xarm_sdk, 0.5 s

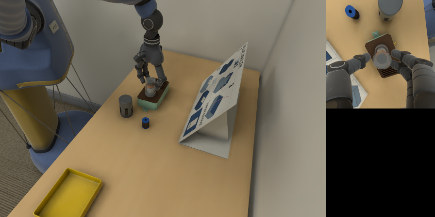R 588 -364 117, 0 0 -100, -60 80 0, 50, tips 0 -37 177, 15 36 178, -15 36 178. Base. Camera 524 -1115 686, 12 71 -69, 99 -12 5
arm.set_servo_cartesian([587.5, -364.3, 117.3, 179.8, 0.0, -143.4])
arm.set_gripper_position(280)
arm.move_thumb(0.0, -37.1, 176.5)
arm.move_index(15.2, 35.6, 177.7)
arm.move_middle(-15.2, 35.7, 178.0)
base.move(0.0, 0.0, 0.0)

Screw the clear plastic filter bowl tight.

arm.set_servo_cartesian([588.3, -361.8, 117.6, 180.0, 0.0, -88.8])
arm.set_gripper_position(279)
arm.move_thumb(0.0, -36.7, 176.5)
arm.move_index(15.2, 35.1, 177.6)
arm.move_middle(-15.2, 35.5, 177.9)
base.move(0.1, 0.1, 0.0)
